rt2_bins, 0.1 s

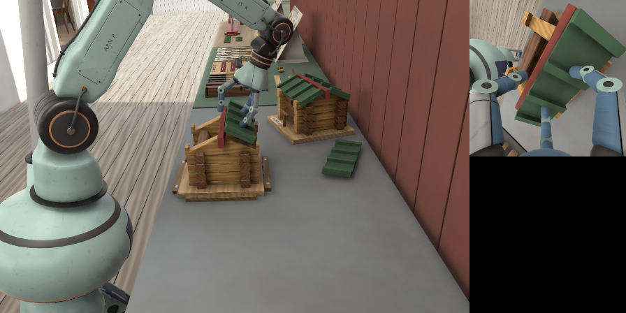R 409 91 192, -39 18 -90, 82 -39 -43, 80, tips 0 -45 146, 45 21 146, -46 21 146. Base. Camera -27 -947 604, 34 83 -43, 92 -40 -5

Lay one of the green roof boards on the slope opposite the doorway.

0 128 127 126 127 124 129 137 128 128 128 128 128 128 128 128 128 128 128 128
